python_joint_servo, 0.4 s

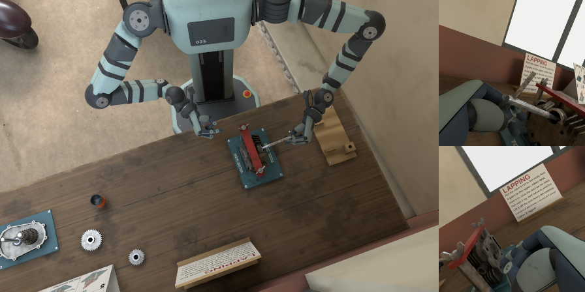R joints 49 45 58 131 -67 25 -70, 378 -15 101, 28 94 -17, 96 -29 -1, 0, tips 17 37 67, 15 40 104, 5 37 62, -8 34 55. L joints 97 69 20 112 -51 -7 -37, 449 208 105, 19 -93 -30, -98 -14 -16, 0, tips 13 -52 97, 18 -36 103, 4 -24 95, -9 -37 46. Torso joints 771. Base. Camera 834 -45 1335, -31 2 -95, 13 99 -2
right.servo_j([0.859, 0.783, 1.013, 2.284, -1.162, 0.438, -1.215])
right.gripper.move(0.000)
right.move_thumb(0.017, 0.037, 0.067)
right.move_index(0.015, 0.040, 0.104)
right.move_middle(0.005, 0.037, 0.062)
right.move_ring(-0.008, 0.034, 0.055)
left.servo_j([1.697, 1.200, 0.350, 1.959, -0.885, -0.128, -0.642])
left.gripper.move(0.000)
left.move_thumb(0.013, -0.052, 0.097)
left.move_index(0.018, -0.036, 0.103)
left.move_middle(0.004, -0.024, 0.095)
left.move_ring(-0.009, -0.037, 0.046)
torso.move(0.771)
base.move(0.000, 0.000, 0.000)

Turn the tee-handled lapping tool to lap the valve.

right.servo_j([0.855, 0.780, 1.013, 2.287, -1.167, 0.437, -1.226])
right.move_thumb(0.018, 0.037, 0.068)
left.servo_j([1.518, 1.128, 0.426, 1.806, -1.135, -0.253, -0.767])
left.move_thumb(0.019, -0.071, 0.082)
left.move_index(0.014, -0.021, 0.094)
left.move_middle(0.003, -0.023, 0.094)
left.move_ring(-0.009, -0.036, 0.047)
